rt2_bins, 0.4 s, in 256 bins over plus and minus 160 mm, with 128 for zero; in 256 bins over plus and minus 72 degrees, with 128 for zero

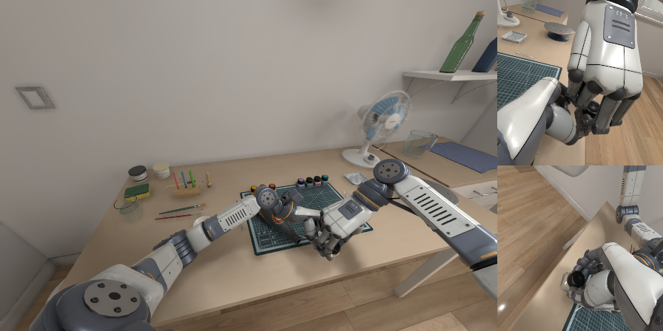R 441 -7 126, 2 1 -100, -80 61 -1, 25, tips 15 27 124, 24 68 125, 6 66 125, -10 43 56, -22 42 51. L 446 2 101, -33 -70 -63, -91 42 1, 17, tips 13 -24 124, 15 -67 126, 6 -45 63, -11 -43 55, -22 -42 50. Camera 114 48 542, 70 45 -56, 54 -84 0

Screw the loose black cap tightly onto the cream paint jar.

0 128 128 128 128 128 128 230 128 128 128 128 128 128 128 128 128 128 128 128 128 128 128 128 128 128 128 128 128 250 128 128 128 128 128 128 128 128 128 128 128 128 128 128 128
